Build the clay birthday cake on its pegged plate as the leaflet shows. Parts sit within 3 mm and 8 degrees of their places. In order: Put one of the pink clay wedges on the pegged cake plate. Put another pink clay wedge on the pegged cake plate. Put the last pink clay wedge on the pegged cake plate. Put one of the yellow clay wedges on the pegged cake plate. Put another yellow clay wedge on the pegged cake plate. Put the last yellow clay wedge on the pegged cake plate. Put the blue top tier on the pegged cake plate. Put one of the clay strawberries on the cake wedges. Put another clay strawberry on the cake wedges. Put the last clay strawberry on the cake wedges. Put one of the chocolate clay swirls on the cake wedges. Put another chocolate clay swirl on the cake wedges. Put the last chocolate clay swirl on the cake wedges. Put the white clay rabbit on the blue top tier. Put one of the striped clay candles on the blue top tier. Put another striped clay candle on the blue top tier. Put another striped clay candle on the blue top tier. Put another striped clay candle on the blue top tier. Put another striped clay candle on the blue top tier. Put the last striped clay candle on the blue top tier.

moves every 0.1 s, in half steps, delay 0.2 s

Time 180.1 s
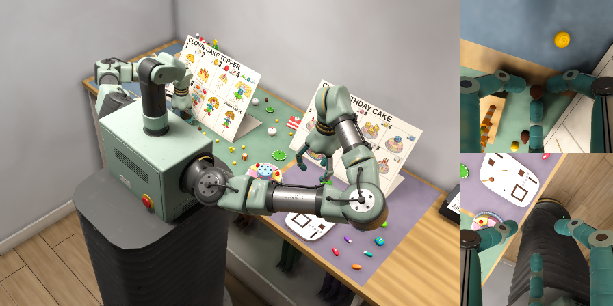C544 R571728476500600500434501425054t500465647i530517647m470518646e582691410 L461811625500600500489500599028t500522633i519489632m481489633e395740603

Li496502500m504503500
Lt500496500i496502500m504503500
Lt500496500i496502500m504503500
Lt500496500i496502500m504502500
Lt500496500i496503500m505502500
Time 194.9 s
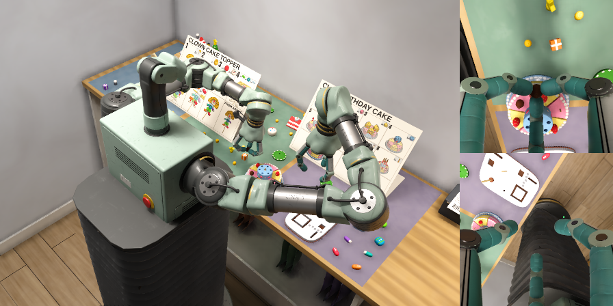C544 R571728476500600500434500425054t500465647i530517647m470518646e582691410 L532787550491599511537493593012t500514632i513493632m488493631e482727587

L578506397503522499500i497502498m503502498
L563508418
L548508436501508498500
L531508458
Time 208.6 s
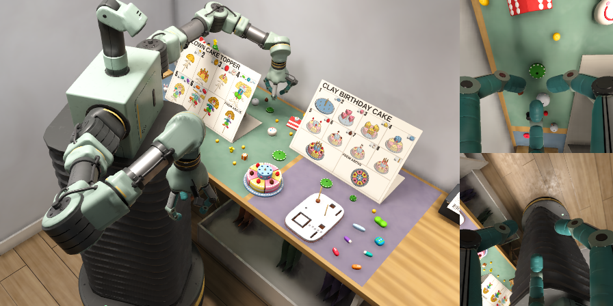C544 R484713425501600500401501517054t500465647i530517647m470518646e432676381 L558786649505600505468507405028t500522633i519489633m481489632e489704653

L458518589
L465514568
L475508544
hold
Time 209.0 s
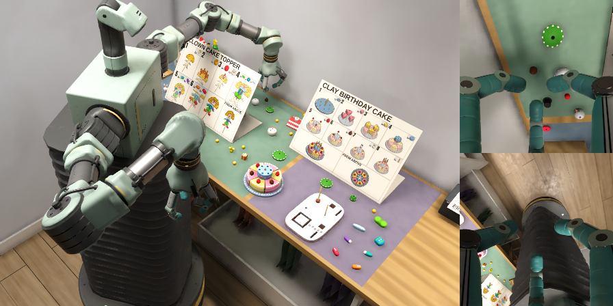C544 R484713425501600500401501517054t500465647i530517647m470518646e433676381 L552789664505600505459507409028t500522633i519489633m481489632e483705656

hold
hold
hold
hold
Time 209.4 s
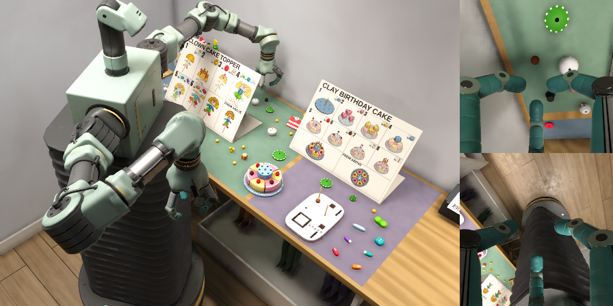C544 R484713425500600500401501517054t500465647i530517647m470518646e433676381 L550790667505600505458507409028t500522633i519489633m481489632e482705656

hold
L497496497
L497496495
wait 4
L503510499
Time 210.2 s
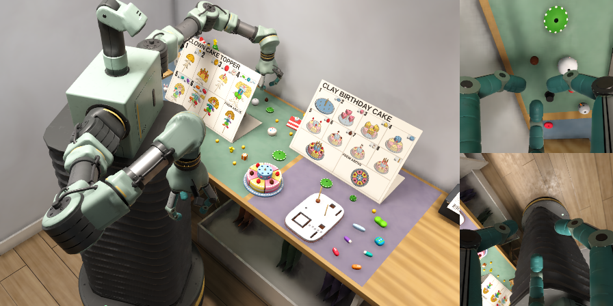C544 R484713425501600500401501517054t500465647i530517647m470518646e433676381 L550790667505600505458507409028t500522633i519489633m481489632e482705656

L507526498
L513546500
L515562499e549518474
L513570500
L506572500
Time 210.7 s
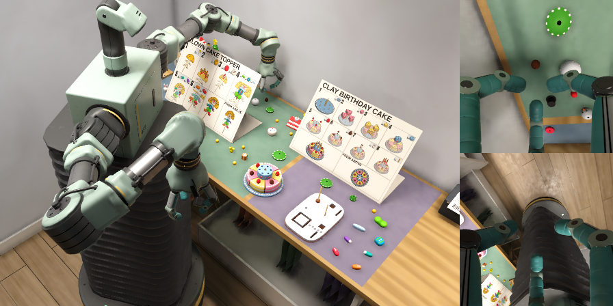C544 R484713425501600500401501517054t500465647i530517647m470518646e433676381 L552796667505600505458507409028t500522633i519489633m481489632e485707654

L502564501
L498556499
L498542499
L496532499
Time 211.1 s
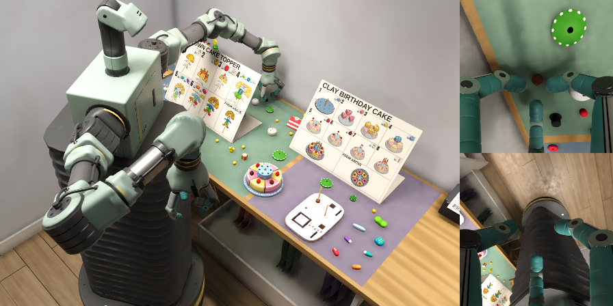C544 R484713425500600500401500517054t500465647i530517647m470518646e433676381 L553806667505600505458507409028t500522633i519489633m481489632e491711651

hold
hold
hold
L498498499
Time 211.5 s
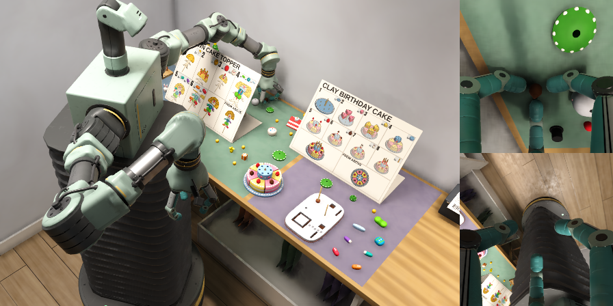C544 R484713425501600500401501517054t500465647i530517647m470518646e433676381 L553811667505600505458507409028t500522632i519489633m481489632e492713650

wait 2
Lt500496500i496503499m503502500
Lt500495500m504502500
Li496503500m504502500
Lt500497500i496502500m504502500
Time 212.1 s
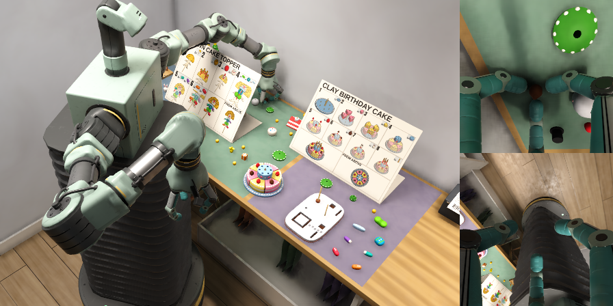C544 R484713425501600500401501517054t500465647i530517647m470518646e433676381 L553811667505600505458507409022t500519632i516491632m483490632e492713650

Lt500497500i496502500m504502500
Lt500497500i496502500m504502500
Lt500496500i496502500m504503500
Lt500501500i499501499m501501499
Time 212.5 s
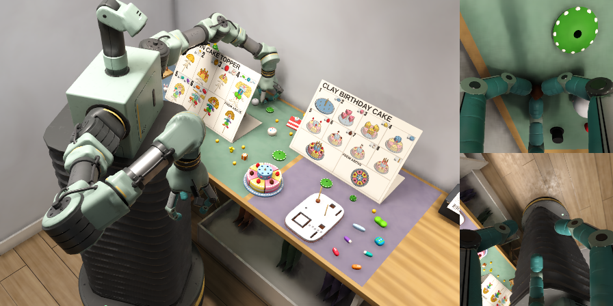C544 R484713425501600500401501517054t500465647i530517647m470518646e433676381 L553811667505600505458507409013t500515632i512493633m487492633e492713650

Lt500499498i496502497m503502497
Li496502496m504502496
Lt500496498i495502497m505502497
Li496502498m504502498
Lt500497499
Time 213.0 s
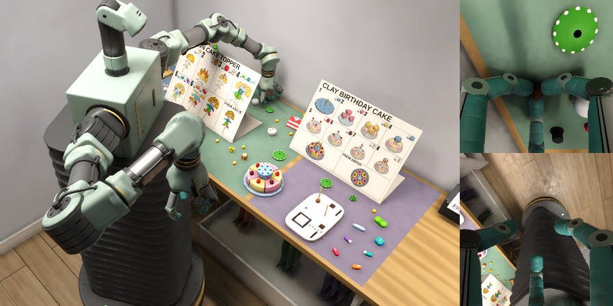C544 R484713425500600500401501517054t500465647i530517647m470518646e433676381 L553811667505600505458507409012t500515632i511494632m488493632e492713650

hold
hold
L499478497
L499458497
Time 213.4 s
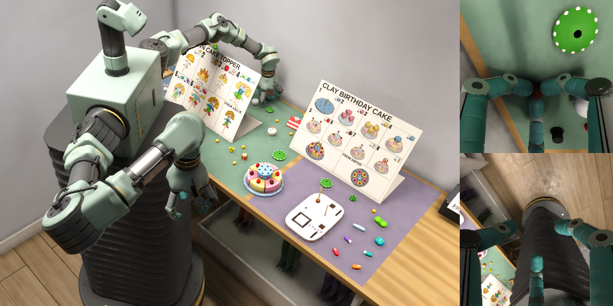C544 R484713425501600500401501517054t500465647i530517647m470518646e433676381 L553811667505600505458507409012t500514632i511493632m488493632e492713650

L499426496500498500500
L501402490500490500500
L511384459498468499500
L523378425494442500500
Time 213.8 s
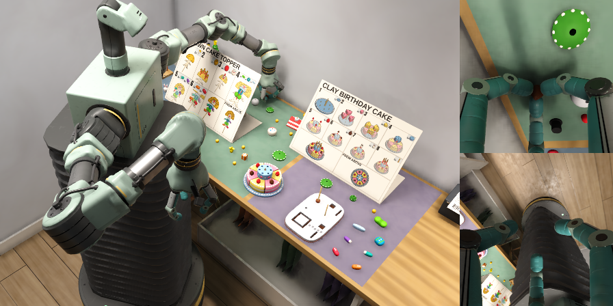C544 R484713425500600500401500517054t500465647i530517647m470518646e433676381 L553803667505600505459507409012t500514632i511493632m488493632e490709652

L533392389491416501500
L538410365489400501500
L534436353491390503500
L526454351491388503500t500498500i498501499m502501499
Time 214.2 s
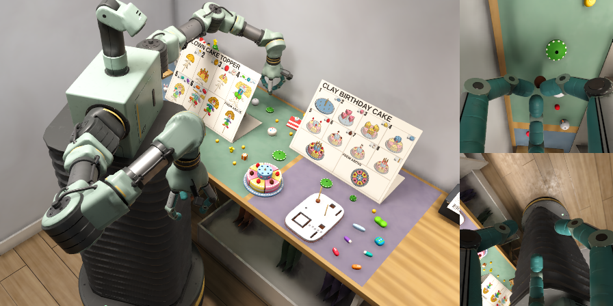C544 R484713425501600500401501517054t500465647i530517647m470518646e433676381 L557787654504600503492503400006t500512631i509495631m491494630e489704653

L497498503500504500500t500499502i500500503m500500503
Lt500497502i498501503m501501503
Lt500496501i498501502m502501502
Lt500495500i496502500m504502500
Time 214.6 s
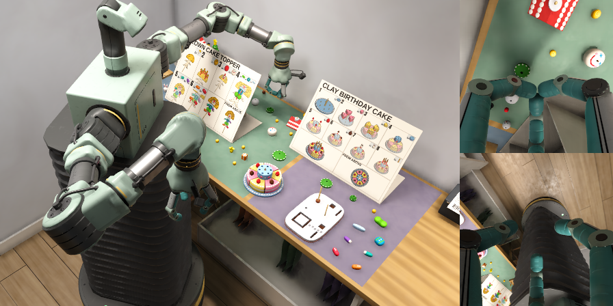C544 R484713424500600500401500517054t500465647i530517647m470518646e433676381 L560783641502600502523501403003t500511632i508496633m492495632e492703651

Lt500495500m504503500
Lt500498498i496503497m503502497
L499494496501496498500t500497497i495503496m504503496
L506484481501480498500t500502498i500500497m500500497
